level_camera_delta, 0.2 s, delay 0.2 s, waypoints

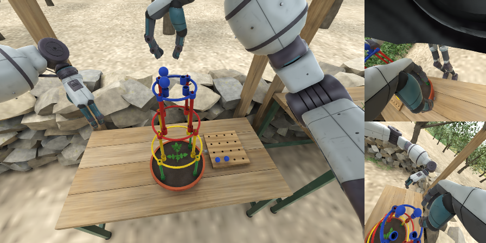R -46 175 467, -1 100 0, -97 0 24, 33, tips 21 31 153, 34 84 154, 9 84 154. L -367 426 429, 1 100 -2, -77 2 64, 56, tips 22 -19 153, 33 -96 154, 9 -96 154. Head 3 46. Camera 909, 0 72 70, 100 0 0

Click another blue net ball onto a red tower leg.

R587514521500501500499t500500500i501500500m500500500 L501501500500500500501t500500500i500500500m500500500
